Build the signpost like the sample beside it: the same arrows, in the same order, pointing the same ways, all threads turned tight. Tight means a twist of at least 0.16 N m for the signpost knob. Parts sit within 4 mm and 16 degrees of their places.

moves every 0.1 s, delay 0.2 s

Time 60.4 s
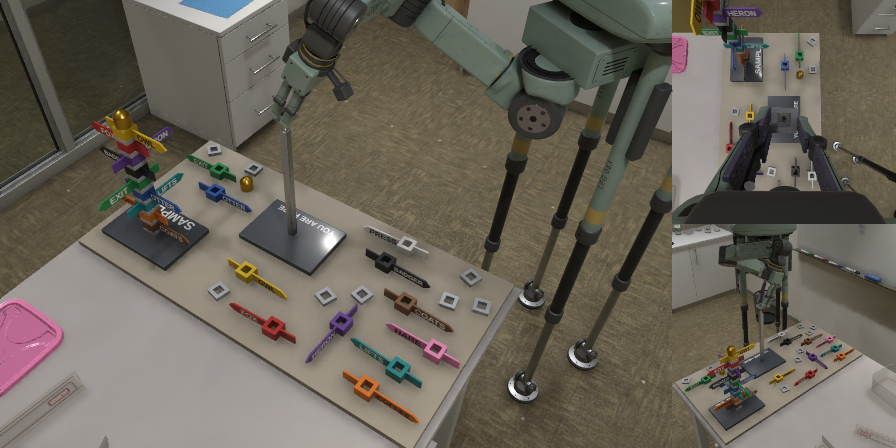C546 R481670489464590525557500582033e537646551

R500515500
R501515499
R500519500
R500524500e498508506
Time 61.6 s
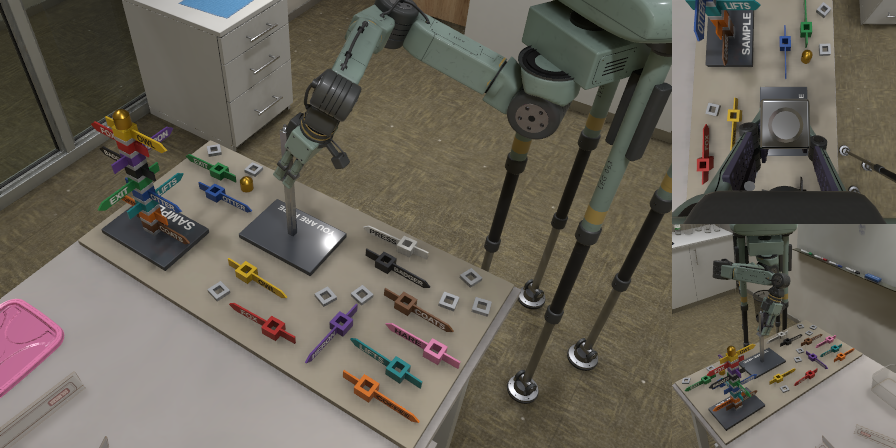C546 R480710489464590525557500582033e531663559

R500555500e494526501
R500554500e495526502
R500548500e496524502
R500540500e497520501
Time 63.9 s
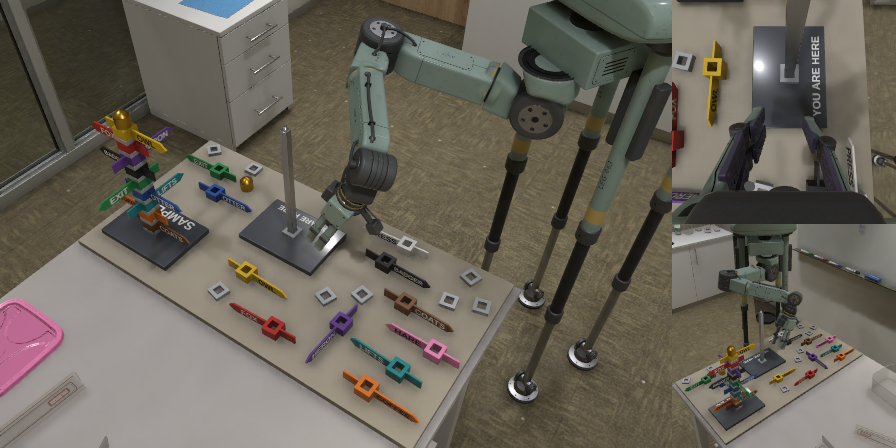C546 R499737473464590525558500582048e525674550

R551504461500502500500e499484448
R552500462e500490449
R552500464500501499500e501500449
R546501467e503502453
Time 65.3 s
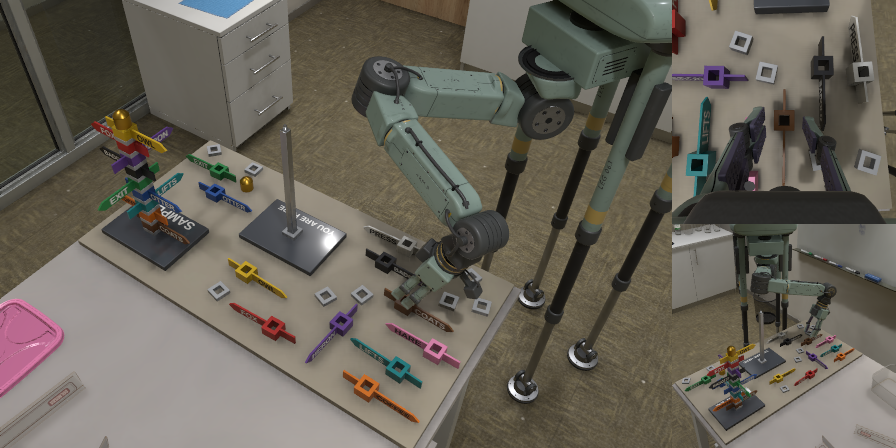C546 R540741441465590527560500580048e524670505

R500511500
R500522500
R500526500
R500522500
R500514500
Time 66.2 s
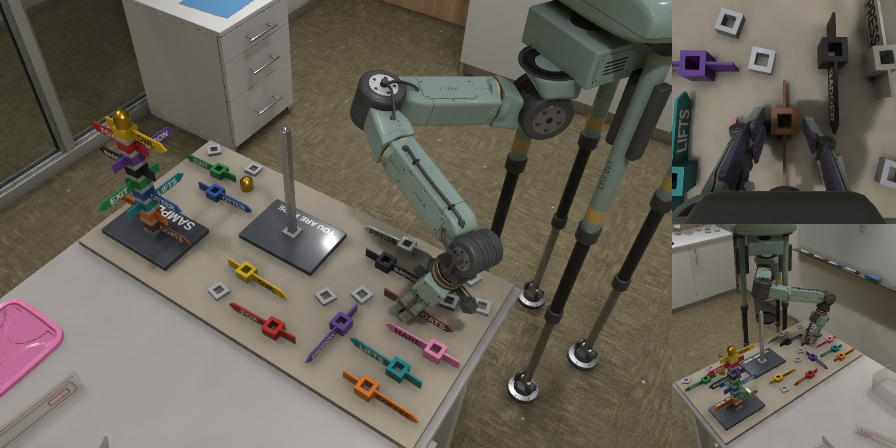C546 R539752441465590527561500579048e522677504

hold
hold
hold
hold
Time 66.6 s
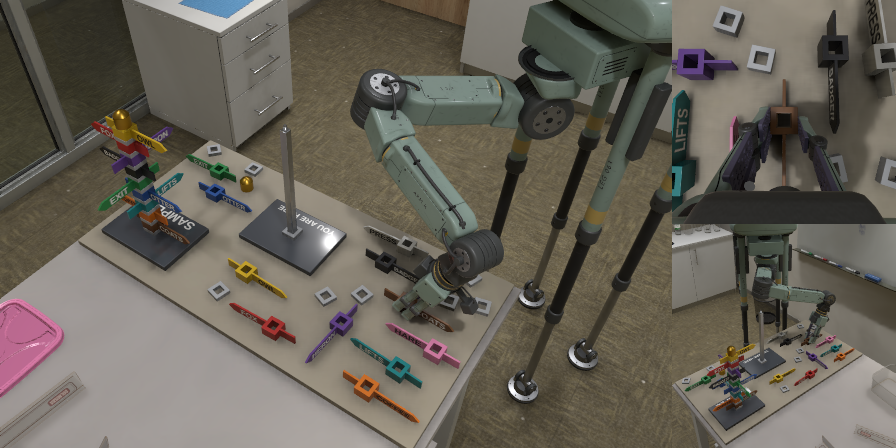C546 R540753441465590527561500579033e523676504

R498489500
R495477501
R488462502
R482454503e503475516
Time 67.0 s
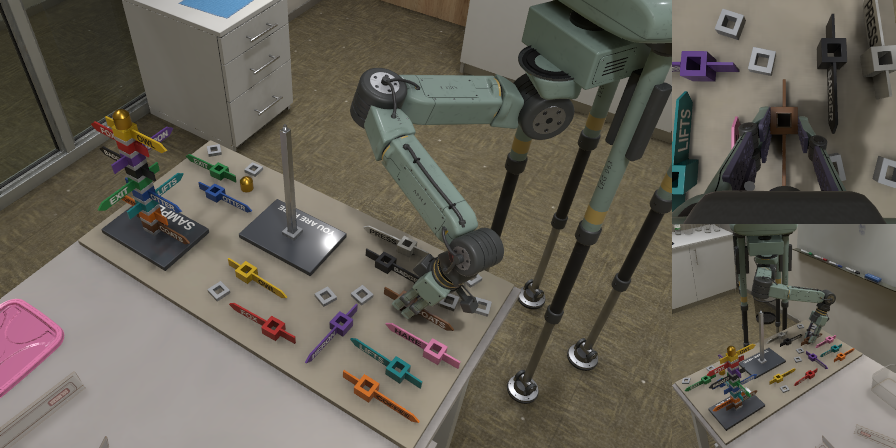C546 R539750441465590527561500579033e523676504

R475446503e504471519
R472444504e505473519
R469444505500499501500e506475520
R467445506e507476519
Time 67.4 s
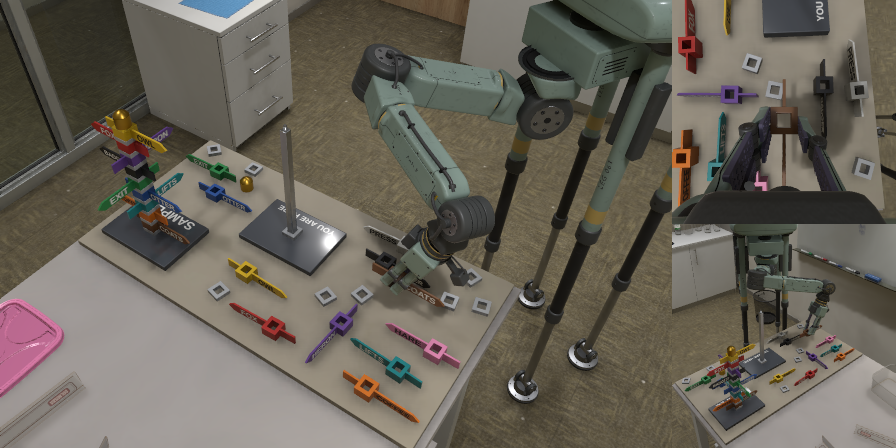C546 R533734442466590527561500579033e524666510

R466447508e507478517
R464447508e508479514
R463449509500499500500e508481512
R461450510e508483510
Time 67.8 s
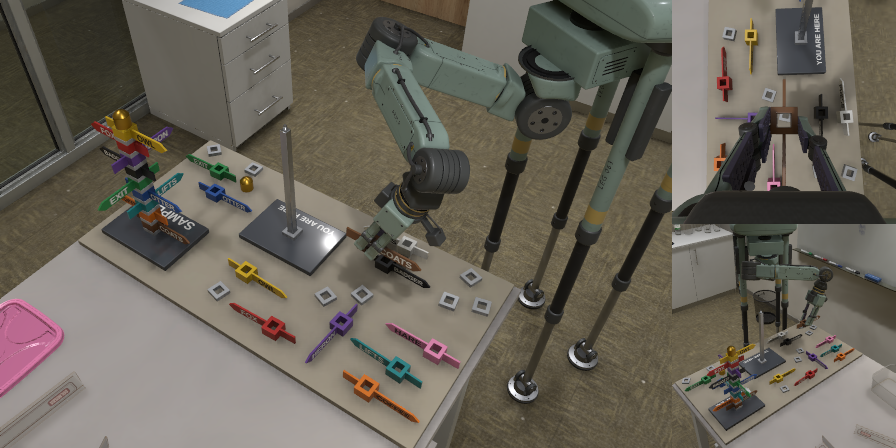C546 R518708445465590526560500580033e526657518

R459452512500499501500e508484509
R458453515501499501500e508485507
R458456517e507487506
R456458521500499501500e507488506
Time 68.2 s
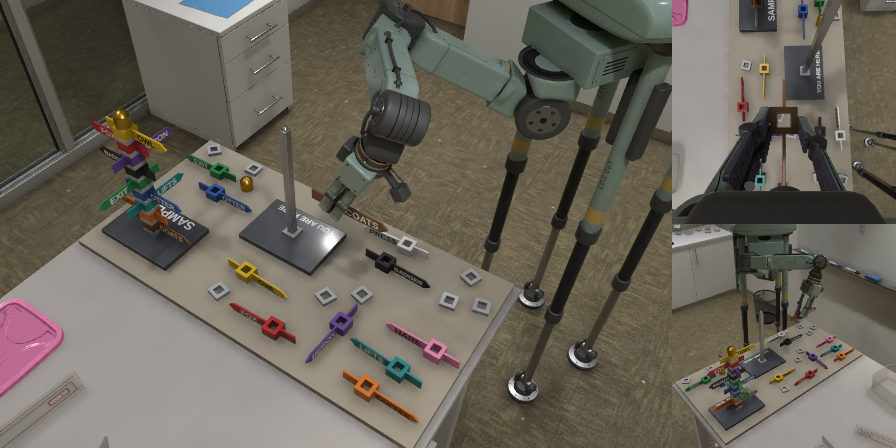C546 R502688450465590526559500581033e530650523

R458464528e506490511
R460469536500499501500e506491516
R468478546e505494529
R479490552e506498540
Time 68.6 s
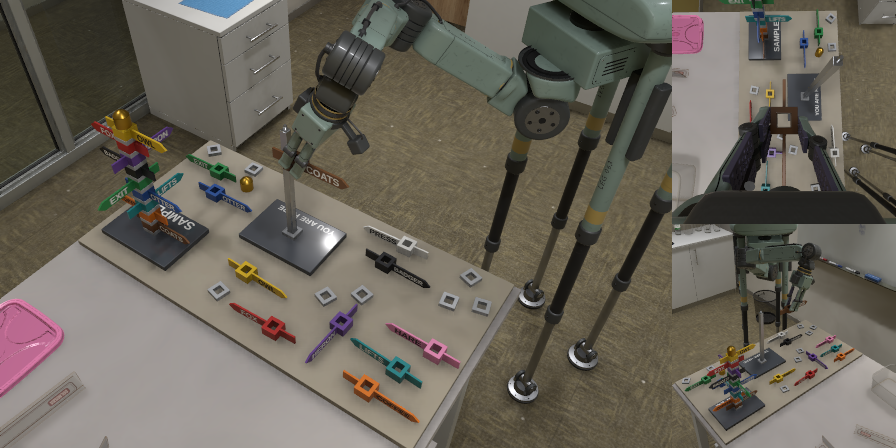C546 R485671460465590525558500581033e532645526

R491500554e507501547
R501508546e507505544
R506511536e507505537
R507509525
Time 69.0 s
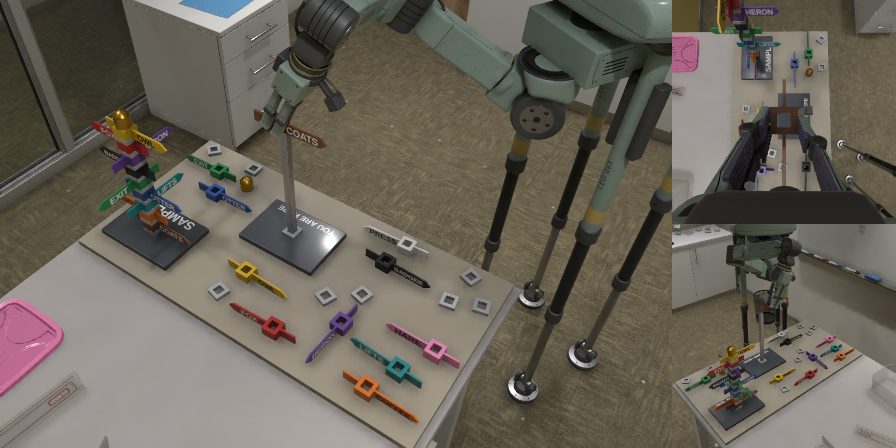C546 R478668478464590525558501582033e535644540

R504505512
R502502505
hold
hold
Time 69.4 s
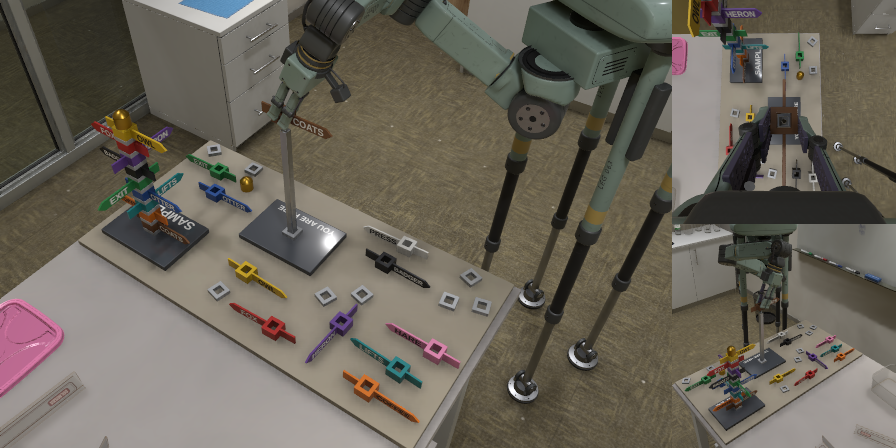C546 R480671490464590525558500582033e538645552

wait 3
R500507500
R499513500
R499517500
R500516500
R500518500
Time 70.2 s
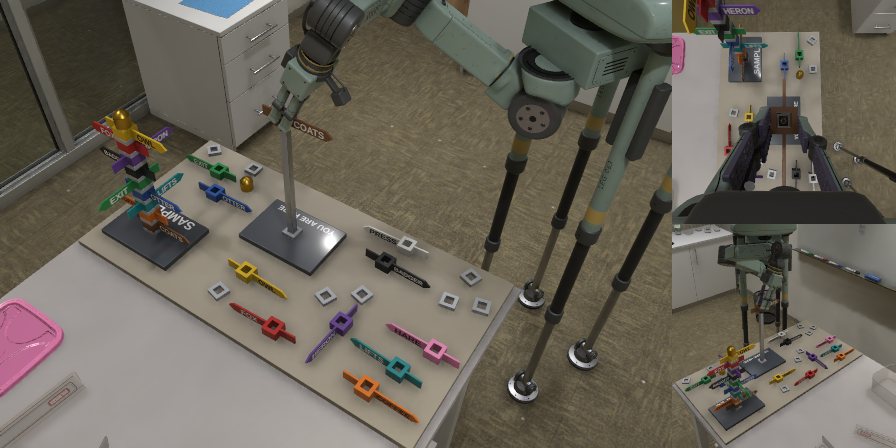C546 R480674490464590525558500582033e537647553

R500523500e497508506
R499534500e496512508
R500542500e495517509
R500549500e493522509
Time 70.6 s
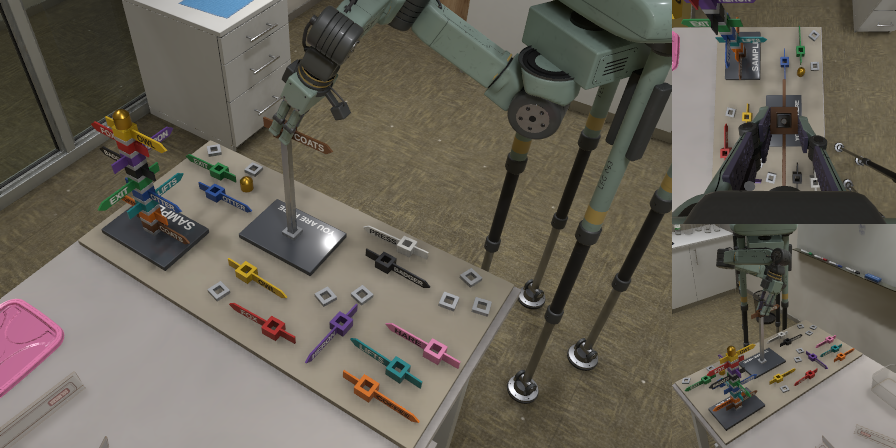C546 R480681489464590525558500582033e536650554

R500553500e493523509
R500554501e493524508
R500555501e493525507
R499554500e493525505
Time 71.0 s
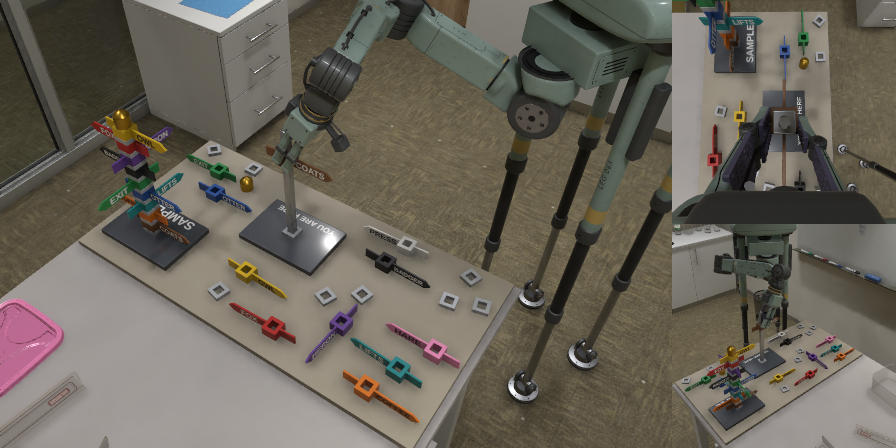C546 R480700489464590525558500582033e533658558

R499554500e493525504
R499553500e493526502
R500552500e494525502
R500548501
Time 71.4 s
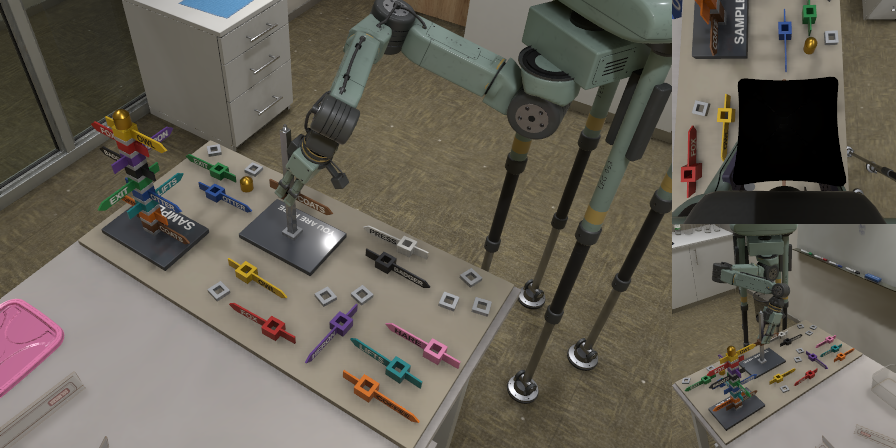C546 R480723489464590525558500582033e530668560

R500538500
R499526500
R499515500500499500515
R500507501
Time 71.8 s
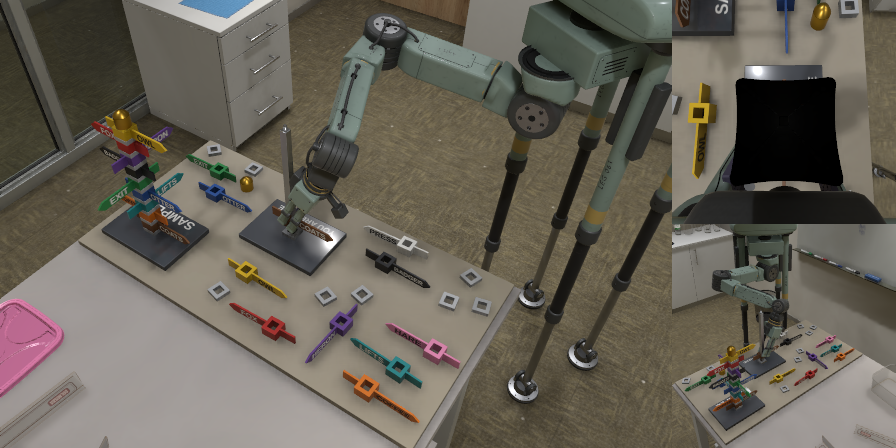C546 R480742490464590525558500582033e528678560

R500503501
hold
hold
hold
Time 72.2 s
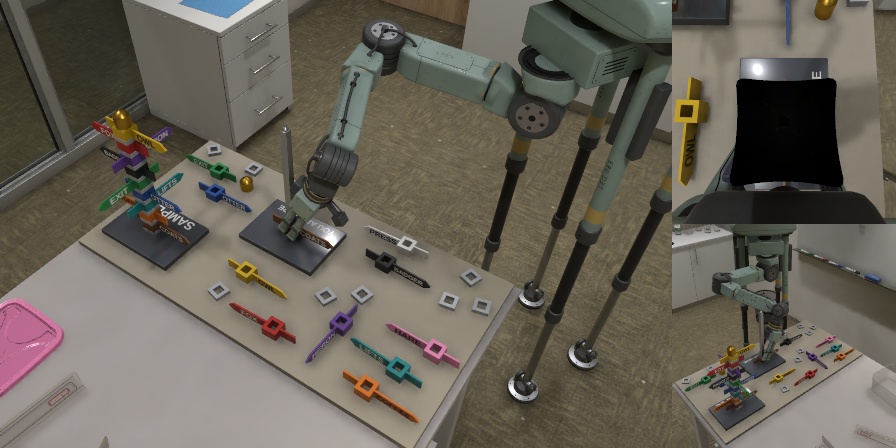C546 R480746490464590525557500582033e528680560

hold
hold
hold
hold
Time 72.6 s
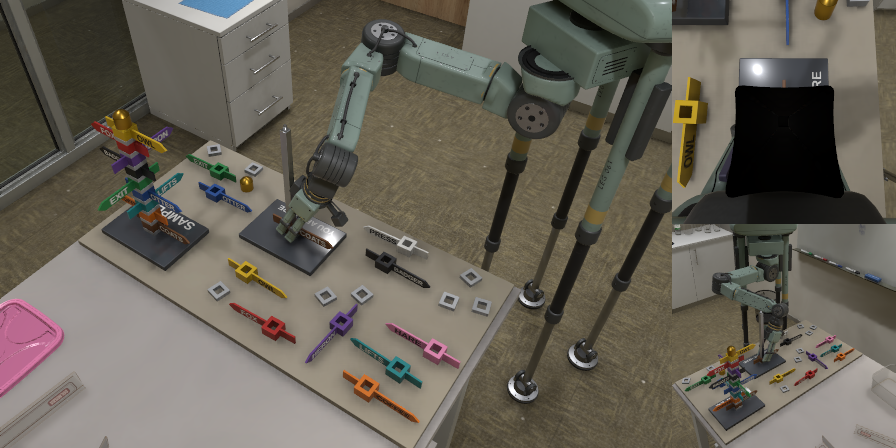C546 R480747490464590525557500582048e528680560

R503490497
R507479494e501486497
R515470484500498500500e500481492
R521470474500494500500e498483486
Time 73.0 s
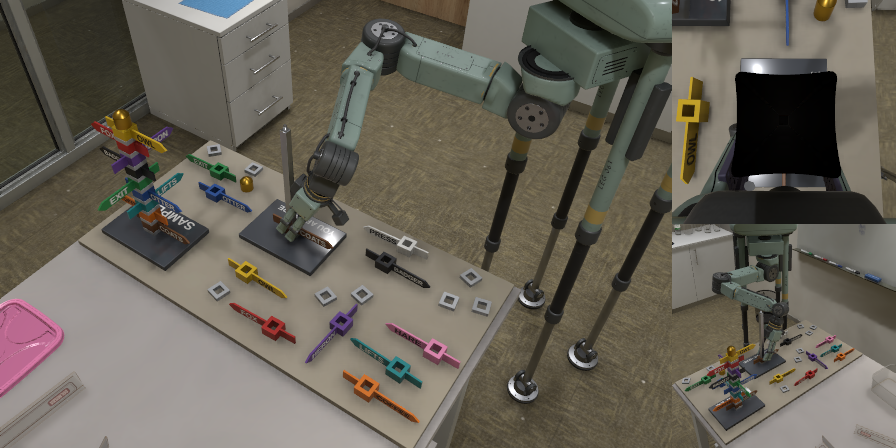C546 R480745489464590525557500582048e528680560

R522483464500480500500e497492488
R518499462500466500500e498501495
R515507462500458500500e500505504
R513508464500455500500e501508507
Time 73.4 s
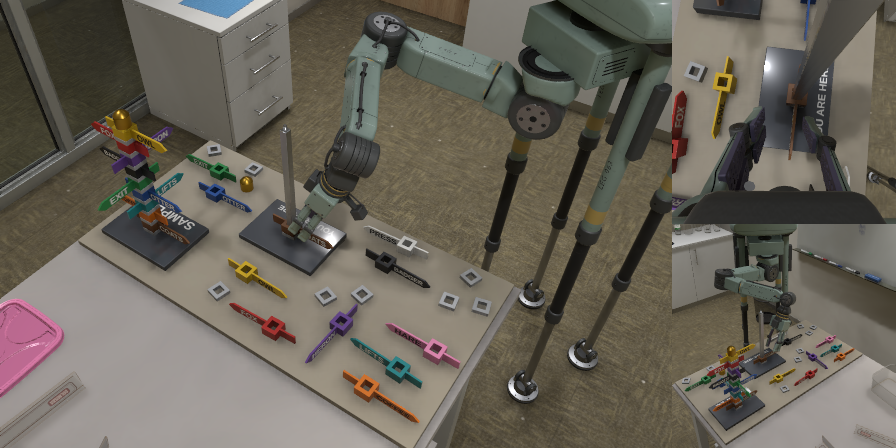C546 R487735480461590521547500588048e527674556

R513506465500454500500e502509509
R513505466500456500500e501511508
R513504466499461500500e499512501
R513505467499468500500e497510497
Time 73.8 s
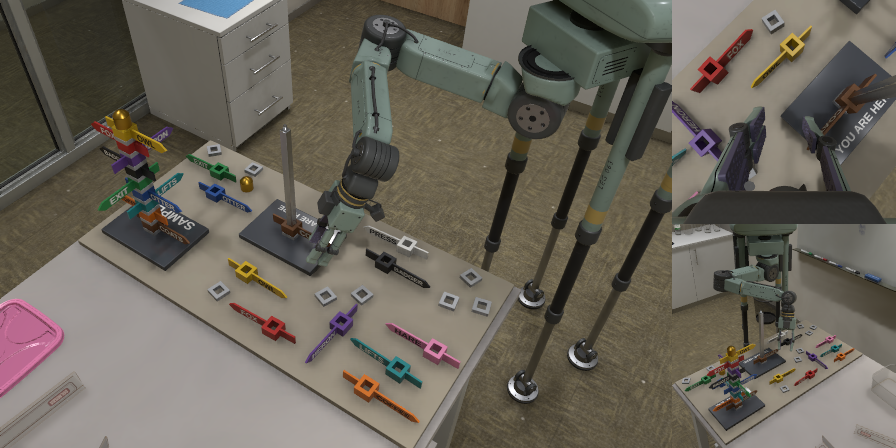C546 R494738463457590492479499598048e527676558

R510509475499480500500
R507512484500491500500
R503509493
hold
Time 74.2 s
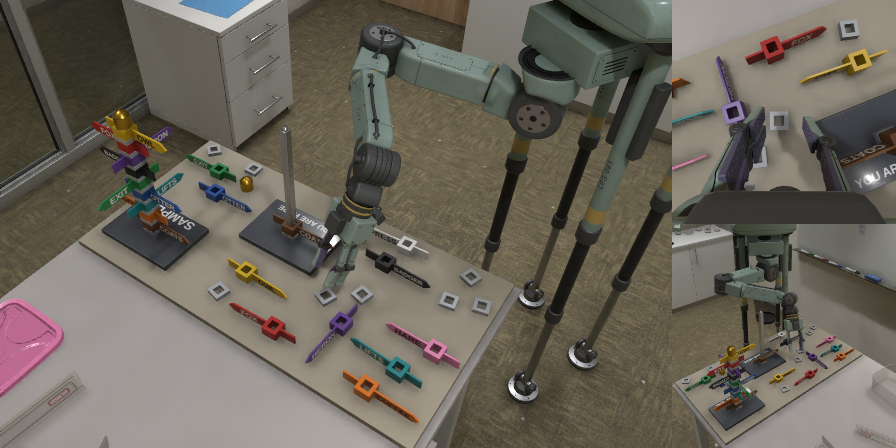C546 R498741451463590475444500583048e526680557

hold
hold
hold
hold
hold
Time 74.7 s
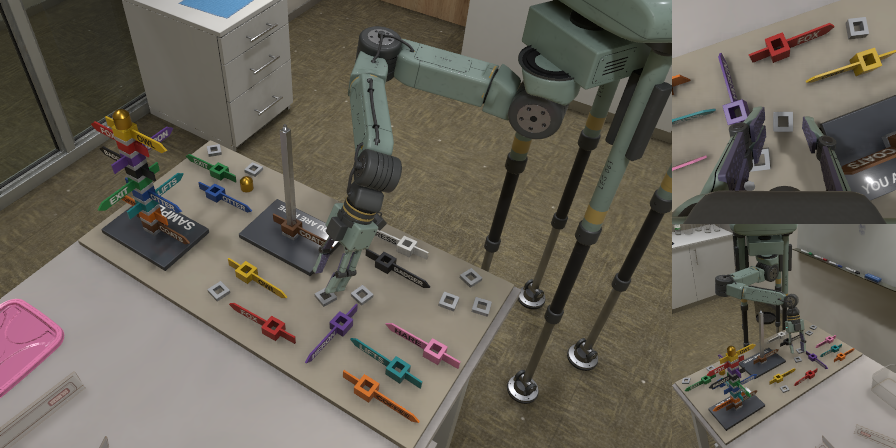C546 R499742450463590475443499582048e525682555

R501511500
R502521500500499499500
R502526500
R500522501e499511499
R500515500e499505500
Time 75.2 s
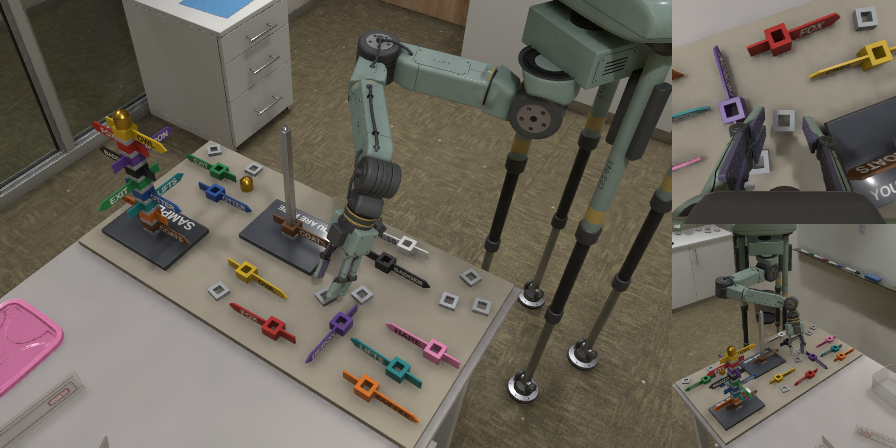C546 R499748450464590475443500582048e525684555

R500508500500500500476
hold
R500502500
hold
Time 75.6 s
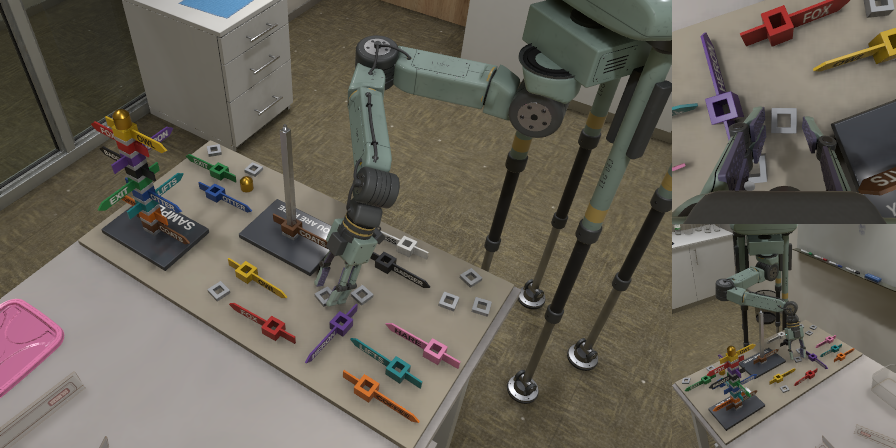C546 R499753450464590475443500582048e525687555

hold
hold
hold
hold
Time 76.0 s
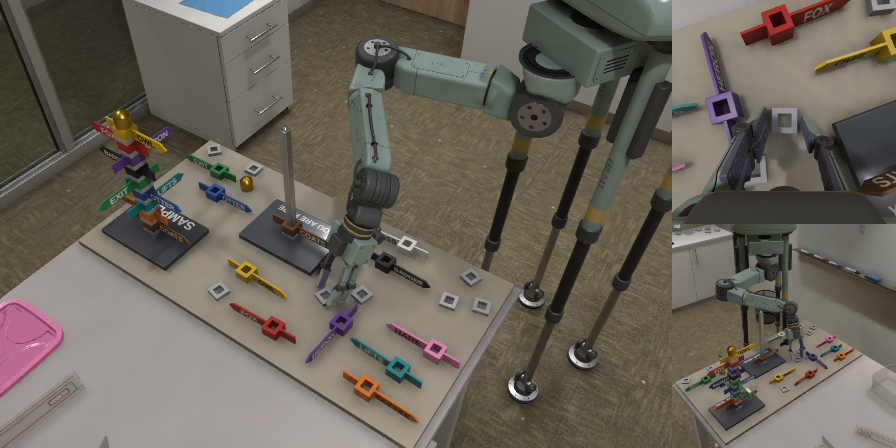C546 R499753450465590475443500582040e525687555

hold
R500498500
hold
hold
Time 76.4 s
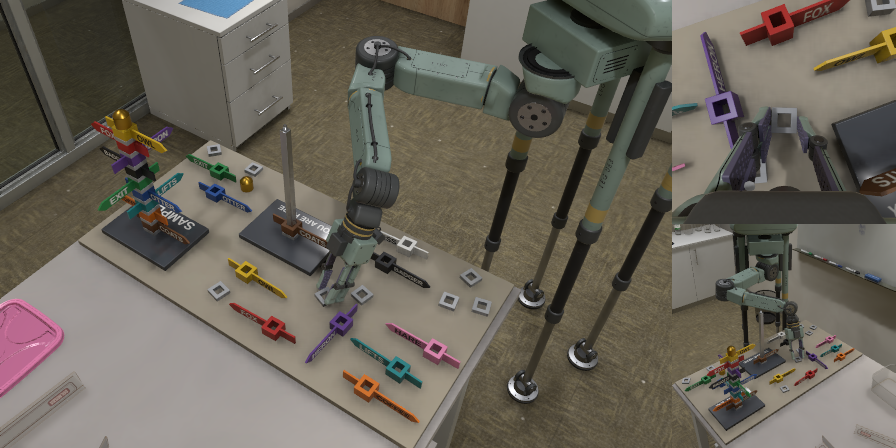C546 R499753450465590475443500582033e525687555

R500500500
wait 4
R500502500
hold
hold
hold
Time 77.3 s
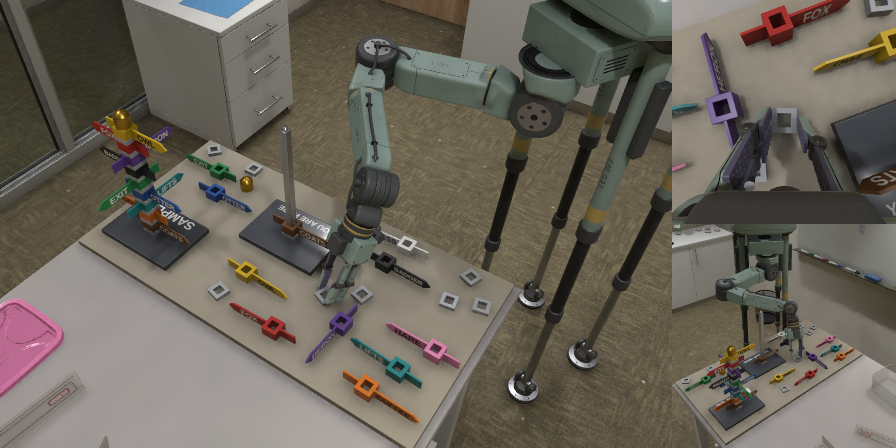C546 R499753450464590475443500582033e525687555

R500490501
R499477503
R496462507500499500500e505479508
R495453511e507474512
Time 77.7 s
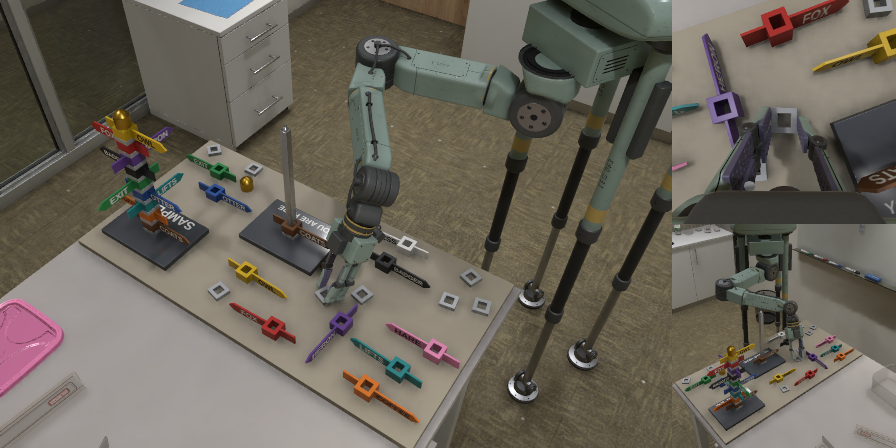C546 R499751450464590475443500582033e525687555

R493444514500497500500e510472515
R493441515500495499500e511475515
R491440516501493499500e512476515
R491440517501492499500e511479514
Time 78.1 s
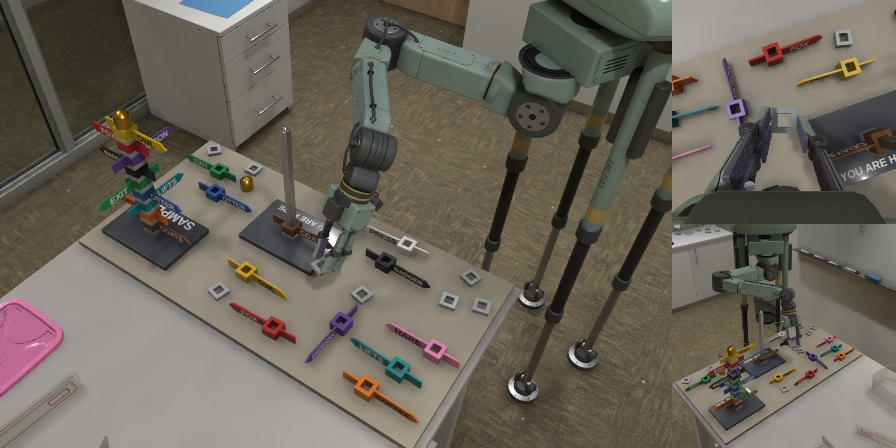C546 R497731455465590474440500580033e528678560

R491441518501492500500e511482513
R491442519500492500500e510484511
R490442520500491500500e510484509
R489442520500491500500e509484506
